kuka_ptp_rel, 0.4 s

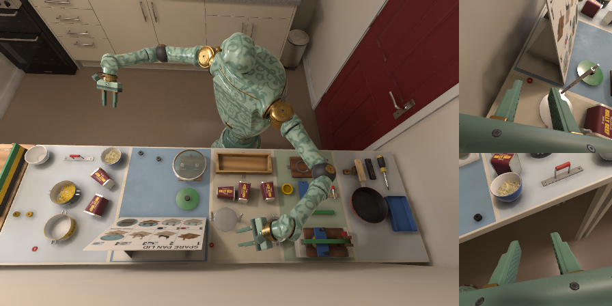R joints 49 65 -21 76 -108 81 -64, 593 -478 151, 61 42 -67, 57 -82 0, 44. L joints 87 80 -69 81 -83 70 -59, 572 481 220, 62 -43 -65, -57 -82 1, 39. Torso joints 297. Base. Camera 677 457 1139, -33 -27 -91, -71 70 5

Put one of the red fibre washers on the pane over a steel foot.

R: PTP_REL {A1 0.06, A2 -0.04, A3 -0.05, A4 -0.03, A5 -0.05, A6 0.02, A7 0.01}
L: PTP_REL {A1 -6.67, A2 -7.02, A3 -0.96, A4 -5.98, A5 3.52, A6 -8.07, A7 -3.06}
